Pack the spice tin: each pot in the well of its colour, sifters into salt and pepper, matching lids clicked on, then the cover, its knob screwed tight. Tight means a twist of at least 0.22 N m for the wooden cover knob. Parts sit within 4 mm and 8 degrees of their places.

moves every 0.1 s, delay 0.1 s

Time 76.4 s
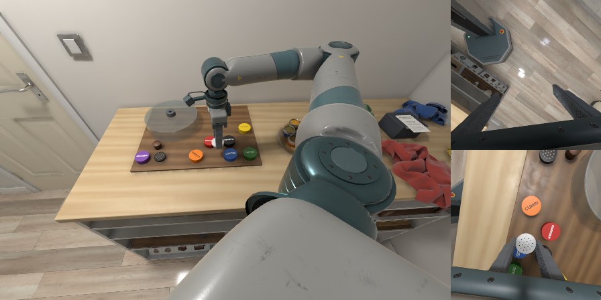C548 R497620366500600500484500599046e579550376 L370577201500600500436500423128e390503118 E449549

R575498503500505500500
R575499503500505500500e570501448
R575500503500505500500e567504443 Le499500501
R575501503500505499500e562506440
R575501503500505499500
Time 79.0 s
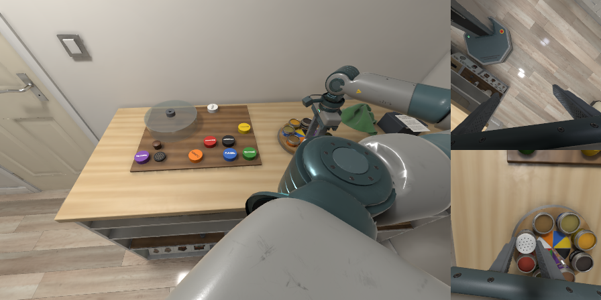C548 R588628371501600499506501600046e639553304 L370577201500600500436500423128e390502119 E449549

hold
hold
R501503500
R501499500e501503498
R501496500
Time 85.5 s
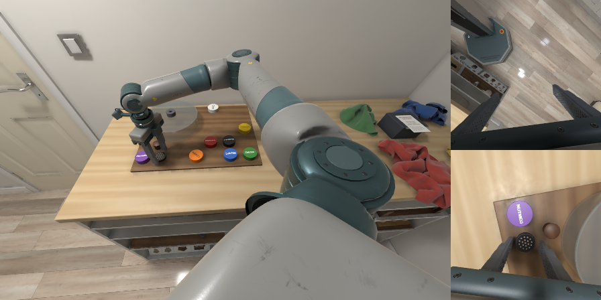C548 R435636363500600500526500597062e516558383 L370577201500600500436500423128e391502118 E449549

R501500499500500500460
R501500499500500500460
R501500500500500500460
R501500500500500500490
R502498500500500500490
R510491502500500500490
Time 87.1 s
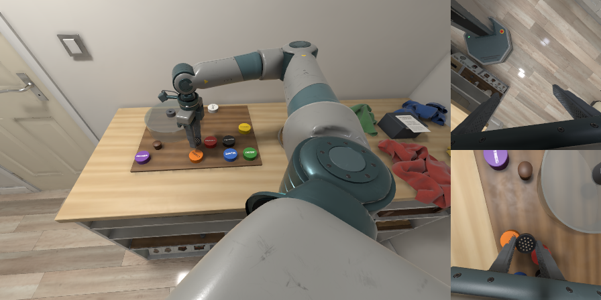C548 R471627374499600500526500597046e556552384 L370577201500600500436500423128e391503118 E449549

R575492520
R575492521
R575493521500499499500
R575493521
R575494521
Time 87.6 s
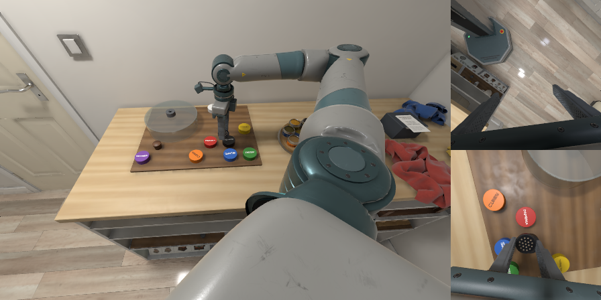C548 R503624383500600500525500597046e585551374 L370577201500600500436500423128e390503118 E449549

R575494521
R575495521500500500500e554499460
R575495520e549501458 Le499500501
R575496520e545502458
R575496520e540502459
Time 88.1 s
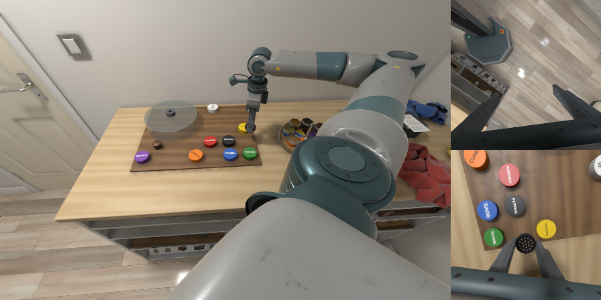C548 R529622390500600500525500597046e608550358 L370577201500600500436500423128e390502119 E449549

R575498520e535501461
R575498520e531501463
R575498521e527500466
R576498521e523501468
R576499521e520502471
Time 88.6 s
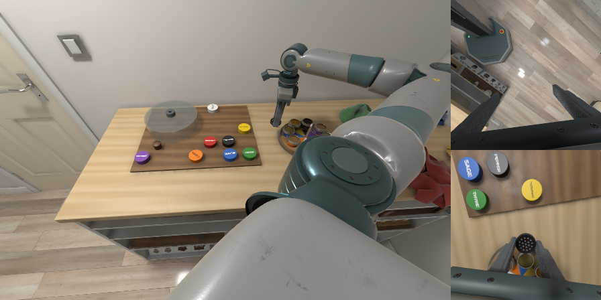C548 R561621399499600500525501597046e622551342 L370577201500600500436500423128e390503119 E449549

R575500520
R574502520
R570504519500499499500
R563505517e506500489
R549507513e504501493
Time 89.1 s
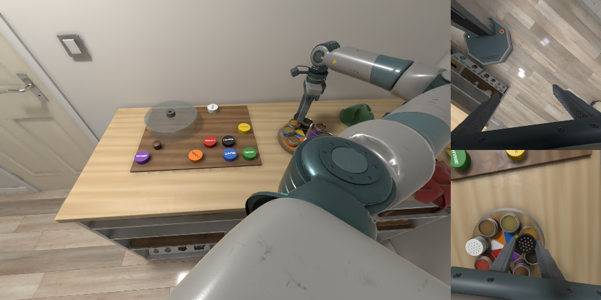C548 R587622407499600499525501597046e628551333 L370577201500600500436500423128e390503119 E449549

R535508508501500499500e503504494
R520506504e502503496
Re501502498
hold
hold
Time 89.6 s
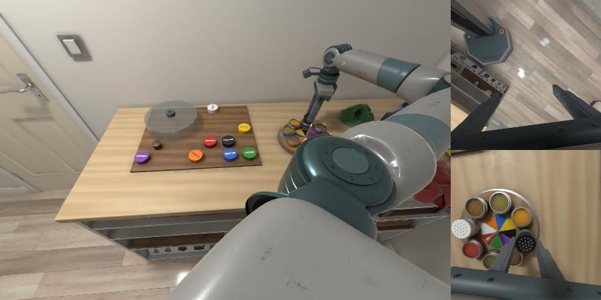C548 R600625410500600500524500597046e629552331 L370577201500600500436500423128e390503119 E449549

hold
hold
hold
R500499498
R499499498
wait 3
R501504499e500507500
R501509498
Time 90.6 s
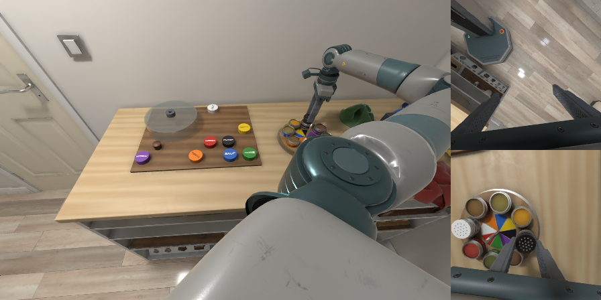C548 R600625410500600500524500597046e629552331 L370577201500600500436500423128e390503119 E449549

R501513498
R501513499
R501511499
R500508499
hold
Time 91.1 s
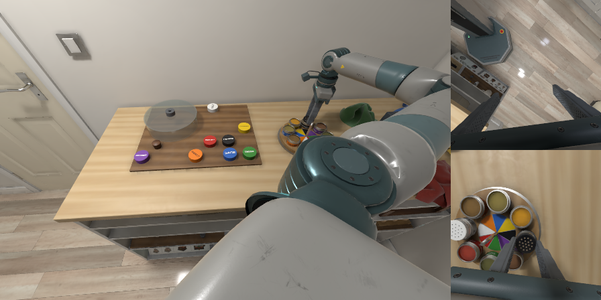C548 R600628410500600500524500597046e629552331 L370576201500600500436500423128e390502119 E449549

hold
R501502499
R501498499
R501495499
R500492498
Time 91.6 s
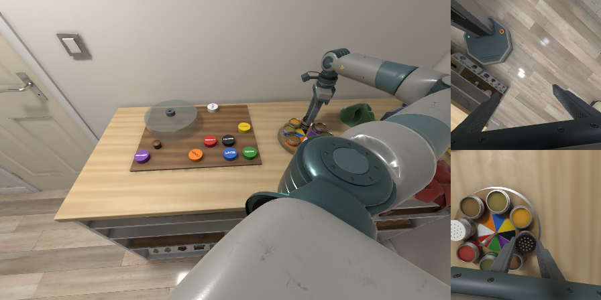C548 R600628410500600500524500597046e629552331 L370576201500600500436500423128e390502119 E449549

R500491498
hold
hold
hold
hold
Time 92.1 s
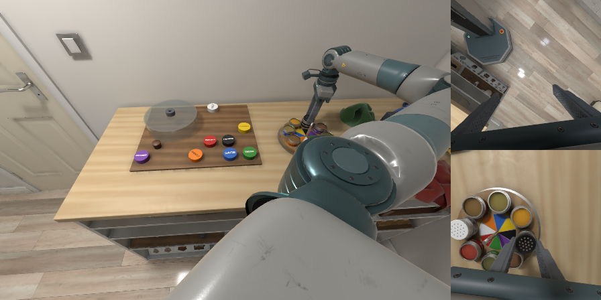C548 R600626410500600500524500597046e629552331 L370576201500600500436500423128e390502119 E449549

R501503499
R500507499500500500520
R500507499
hold
hold
R500498499
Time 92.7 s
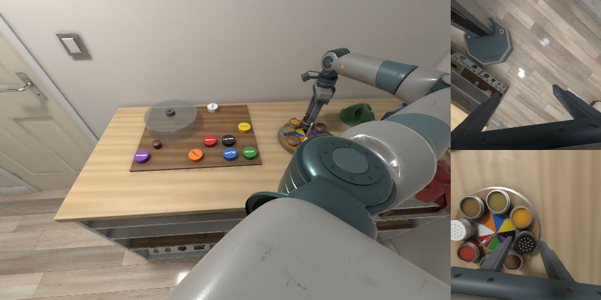C548 R600628410500600500524500597066e629552331 L370576201500600500436500423128e390502119 E449549

R495489498
R486481498e499499502
R466480497e495500508
R446485496500499500508e491501515
R431491495e485500524
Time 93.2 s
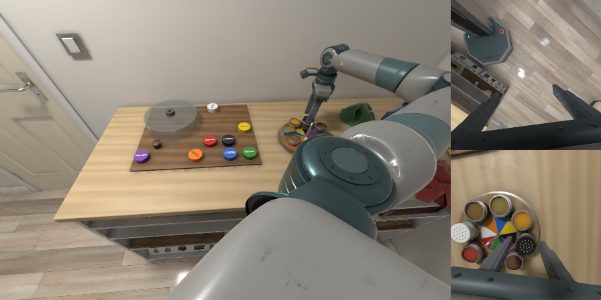C548 R597624410500600500524500597066e628551332 L370576201500600500436500423128e390502119 E449549

R425497494500499500500e481499529
R423501493500499500500e478498532
R423504493e474500534
R423505493500498501500
R423506494
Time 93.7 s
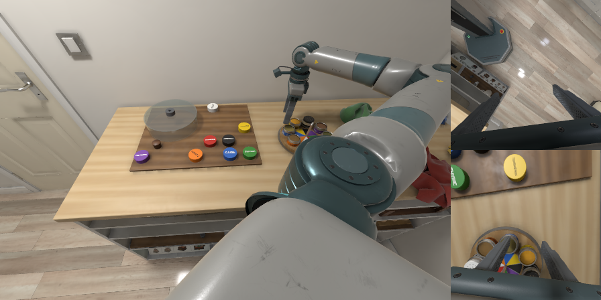C548 R569623408501600500523500597074e622551342 L370576201500600500436500423128e390502119 E449549

R423507494
R424509493
R429509493500499501500
R436509494
R450508495
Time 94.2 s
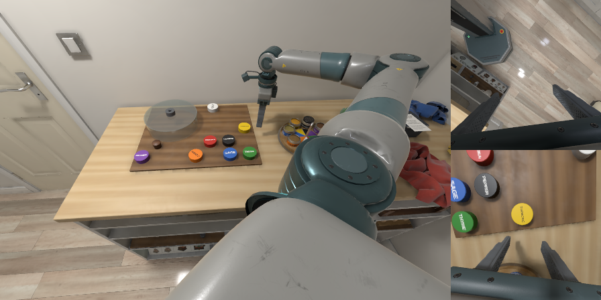C548 R539626407501600500522500598074e608551358 L370576201500600500436500423128e390502119 E449549

R465507497500499500500
R480505498
hold
hold
hold
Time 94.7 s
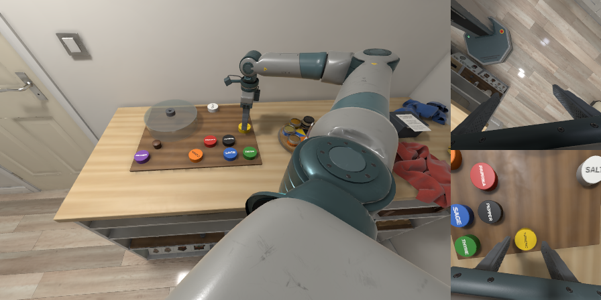C548 R525629406501600500520500598074e599551365 L370576201500600500436500423128e391502118 E449549

hold
R500507499
R500516498
R500522498
R500522499
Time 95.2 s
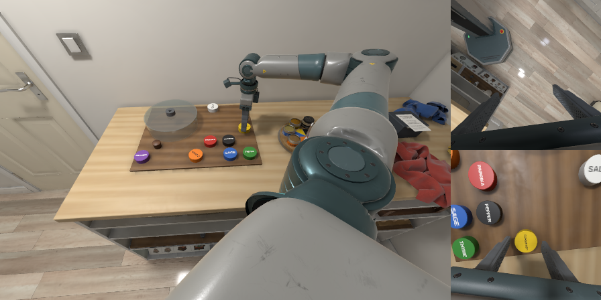C548 R525632406501600500520500598074e598551365 L370576201500600500436500423128e390502119 E449549

R501516499
hold
hold
R501500499500500501460
R500499499500500501460
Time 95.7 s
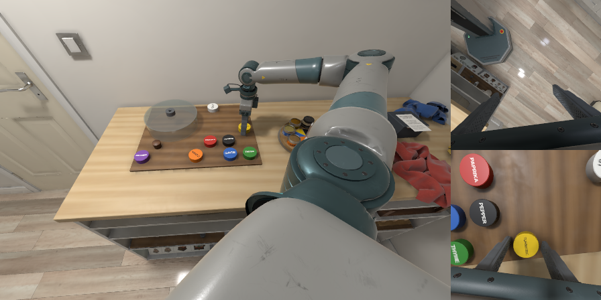C548 R525638406501600500520500598074e598552366 L370576201500600500436500423128e390502118 E449549

R500499499500500500460
R500499499500500500490
R501498499500500500490
R508492500500499500490
R518484500500497500500
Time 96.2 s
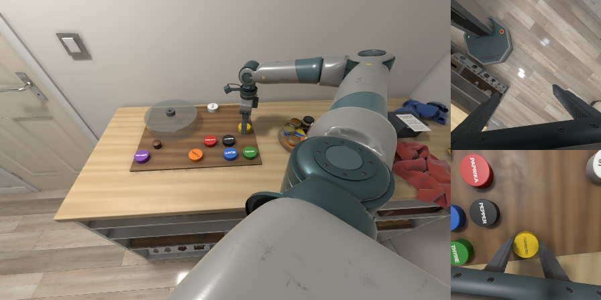C548 R525637406500600500520500598057e598552366 L370576201500600500436500423128e391502118 E449549

R536478501500492500500
R552475502500489500500
R564476503500486500500e540500466 Le499500501
R570478503500485500500
R571480503500485500500
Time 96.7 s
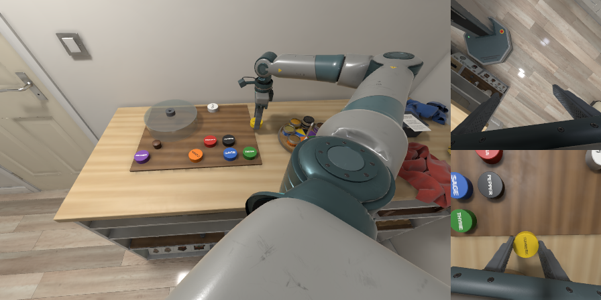C548 R541629407500600500508500600057e607550358 L370576201500600500436500423128e390502118 E449549

R572483502500485500500
R573484503500484499500
R573486502500484499500e528502464
R568488502500486499500
R560491502500488499500
